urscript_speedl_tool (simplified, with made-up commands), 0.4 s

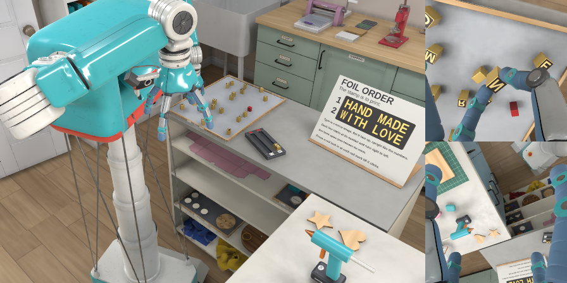R -70 466 696, 0 100 0, 37 0 93, 126, tips 0 -73 123, 72 0 123, 0 72 123, -72 0 123. L -75 915 1500, 1 100 -1, -96 0 -28, 15, tips 0 14 123, 90 0 113, 0 -14 123, -91 0 113. Base. Camera 990, 0 61 79, 100 -1 0

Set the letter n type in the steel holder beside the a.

right: speedl(in_tool([0.000, 0.000, 0.000, 0.00, 0.00, 0.00]), a=5)
right: rq_move(0)
right: set_thumb([0.000, 0.000, 0.000])
right: set_index([0.000, 0.000, 0.000])
right: set_middle([0.000, 0.000, 0.000])
right: set_ring([0.000, 0.000, 0.000])
left: speedl(in_tool([0.178, -0.132, -0.022, -0.02, 0.01, -0.10]), a=5)
left: rq_move(254)
left: set_thumb([0.000, 0.000, 0.000])
left: set_index([-0.007, 0.000, 0.006])
left: set_middle([0.000, 0.000, 0.000])
left: set_ring([0.006, 0.000, 0.007])
set_base([0.000, 0.000, 0.000])
